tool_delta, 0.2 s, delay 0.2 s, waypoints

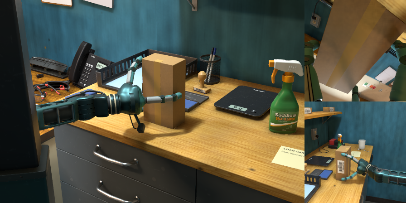R -4 509 1260, 63 0 78, -78 0 63, 148, tips 0 -98 143, 85 49 144, -85 49 144. Camera 1524, -1 40 91, 100 2 0

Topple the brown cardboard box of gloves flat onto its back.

R500500505500500500500t500509506i488493509m511494508
